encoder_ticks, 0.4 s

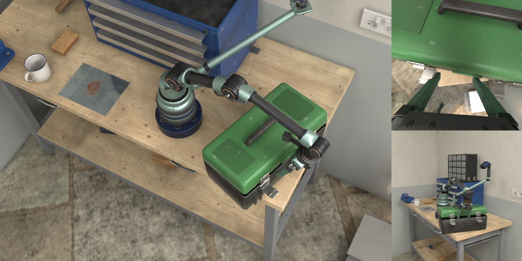R joints -37 57 49 98 4, 377 285 144, -32 -25 -91, -55 83 -3, 80. Camera 1163 -93 1794, -52 7 -85, 26 96 -9
1626,2698,2600,3166,2093,80

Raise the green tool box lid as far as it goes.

1621,2657,2541,3329,2102,80
